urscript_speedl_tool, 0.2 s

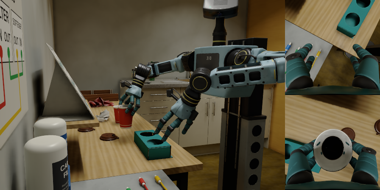R -81 258 1190, -38 89 -24, -55 -1 83, 62, tips 19 -38 131, 19 40 131, -19 38 131, -19 -37 131. L 106 254 834, -36 86 35, 70 0 71, 99, tips 18 58 131, 19 -58 131, -19 -58 131, -19 58 131. Base. Camera 415, 0 15 99, 100 -1 0

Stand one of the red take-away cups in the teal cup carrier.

speedl(in_tool([0.001, -0.226, -0.022, 0.21, 0.02, -0.43]), a=5) # right
rq_move(147) # right
set_thumb([0.000, 0.000, 0.000]) # right
set_index([0.000, 0.000, 0.000]) # right
set_middle([0.000, 0.000, 0.000]) # right
set_ring([0.000, 0.000, 0.000]) # right
speedl(in_tool([-0.001, -0.001, 0.000, 0.00, 0.00, 0.00]), a=5) # left
rq_move(28) # left
set_thumb([0.000, 0.000, 0.000]) # left
set_index([0.000, 0.000, 0.000]) # left
set_middle([0.000, 0.000, 0.000]) # left
set_ring([0.000, 0.000, 0.000]) # left
set_base([0.000, 0.000, 0.00])
